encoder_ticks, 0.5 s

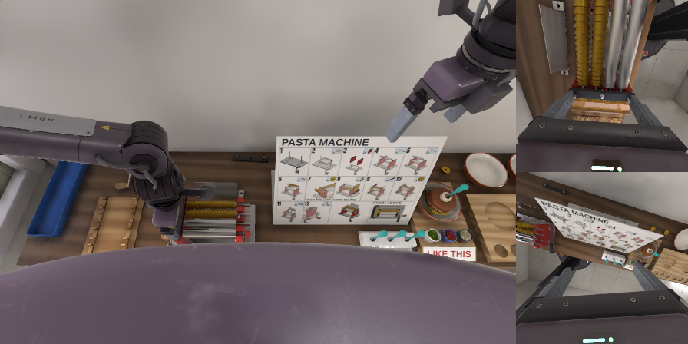R joints 156 58 -137 126 -83 32 126, 377 -278 437, 0 0 -100, 34 -94 0, 110. L joints 89 46 -125 125 -67 -22 76, 311 209 147, 0 11 -99, -100 1 0, 101. Torso joints 928. Base. Head 0 63. Camera 119 0 769, 45 0 -89, 0 -100 0
3818,2708,494,3481,1100,2408,3485,110,3066,2573,630,3470,1287,1803,2909,101,928,0,0,2048,2047,2764

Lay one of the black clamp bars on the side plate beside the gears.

3819,2708,493,3482,1100,2408,3485,110,3059,2570,628,3459,1295,1800,2902,91,928,0,0,2048,2048,2764
